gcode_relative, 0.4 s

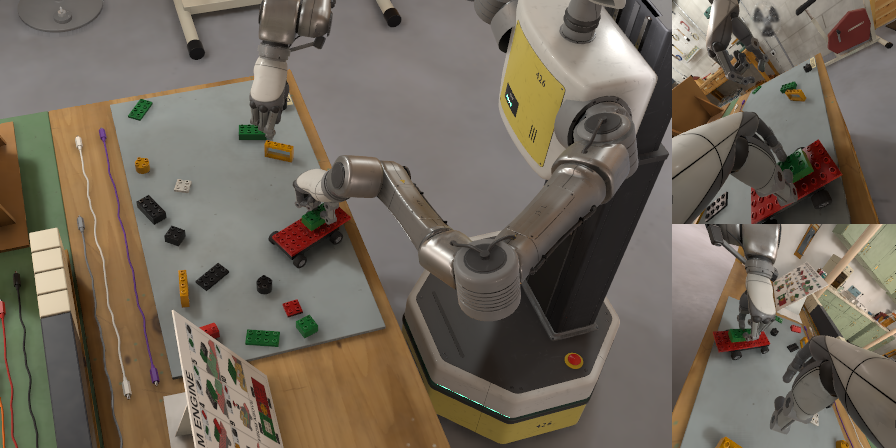R 613 -155 162, 0 0 -100, 50 87 0, 12, tips 16 31 123, 18 71 124, 7 47 80, -11 43 71. L 567 24 79, 0 0 -100, -45 89 0, 6, tips 17 -35 122, 19 -66 124, 7 -48 72, -11 -45 64. Base. Camera 951 1218 1518, -22 -61 -76, -96 29 4

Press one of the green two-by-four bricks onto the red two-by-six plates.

T1 G91 G1 X0.0 Y0.0 Z0.0 A0.0 B0.0 C0.0 S11.6
T2 G91 G1 X0.6 Y0.9 Z-4.0 A-1.1 B-0.2 C0.0 S0.0
